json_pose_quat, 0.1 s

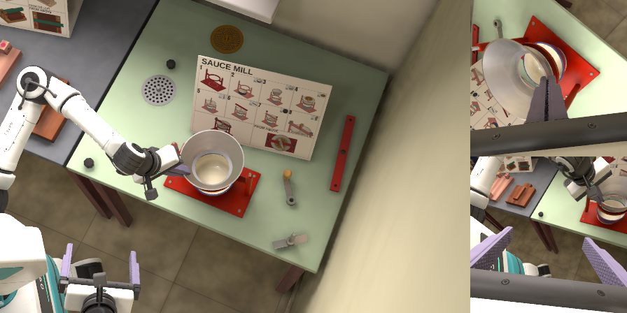R 306 -4 395, 7 74 -67, 89 -35 -30, 128. L 545 206 177, 48 4 -88, -88 -4 -48, 2. Base. Camera 487 -313 1651, 13 33 -94, 95 -31 2
{"right": {"position": [0.306, -0.004, 0.395], "rotation": [0.331, -0.787, -0.464, -0.237], "gripper": 0.128}, "left": {"position": [0.545, 0.206, 0.177], "rotation": [0.184, -0.703, 0.667, -0.165], "gripper": 0.002}, "base": [0.000, 0.000, 0.000]}

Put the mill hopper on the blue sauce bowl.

{"left": {"position": [0.544, 0.206, 0.169], "rotation": [0.187, -0.702, 0.666, -0.167], "gripper": 0.000}}
